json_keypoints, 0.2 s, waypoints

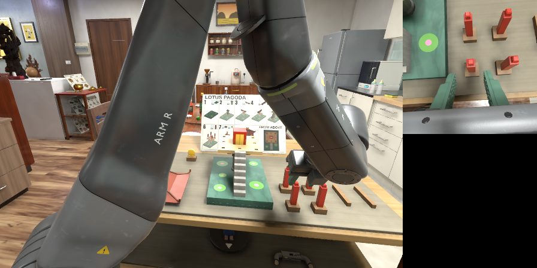R 406 -396 990, 55 0 -84, 0 -100 0, 40. Base. Camera -97 -183 1299, 93 11 -34, 11 -99 0
{"arm": {"points": [340.0, -395.3, 1090.0, 405.9, -365.9, 989.5, 405.7, -425.6, 989.7]}, "base": [0.0, 0.0, 0.000]}

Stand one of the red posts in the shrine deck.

{"arm": {"points": [349.1, -396.4, 1073.6, 416.4, -367.3, 974.0, 415.6, -427.0, 974.0]}, "base": [0.0, -0.1, 0.000]}
